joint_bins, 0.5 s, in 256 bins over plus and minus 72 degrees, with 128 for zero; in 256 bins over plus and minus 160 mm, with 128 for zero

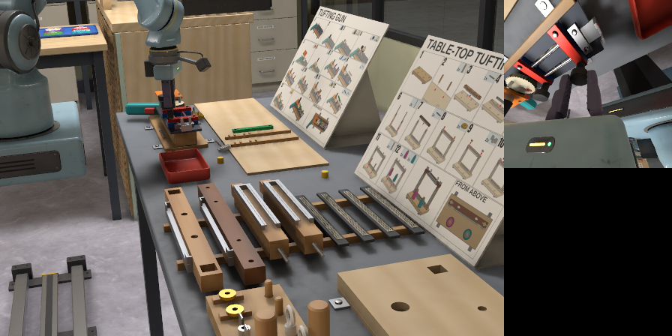R joints -59 42 -51 139 62 38 139, 380 106 863, 0 0 -100, -37 -93 0, 25. Torso joints 524. Base. Camera 177 -1373 1218, 24 91 -33, 96 -27 -4

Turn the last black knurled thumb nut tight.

126 129 125 129 130 130 139 53 128 128 128 128
